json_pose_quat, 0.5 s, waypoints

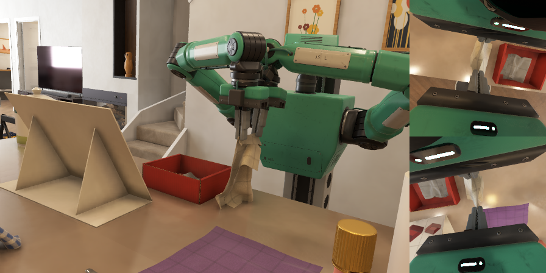R 597 35 1127, -4 0 -100, 0 100 0, 2. L 513 37 1124, 22 0 -98, -1 -100 0, 3. Base. Camera 1329 427 1286, -81 -55 -20, -57 82 6
{"right": {"position": [0.597, 0.035, 1.127], "rotation": [0.020, -0.002, -1.000, 0.001], "gripper": 0.002}, "left": {"position": [0.513, 0.037, 1.124], "rotation": [0.001, -0.994, 0.007, -0.110], "gripper": 0.003}, "base": [0.000, 0.000, 0.000]}

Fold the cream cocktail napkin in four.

{"right": {"position": [0.598, 0.068, 1.095], "rotation": [0.019, -0.002, -1.000, -0.002], "gripper": 0.005}, "left": {"position": [0.514, 0.069, 1.092], "rotation": [0.002, -0.994, 0.007, -0.110], "gripper": 0.000}}
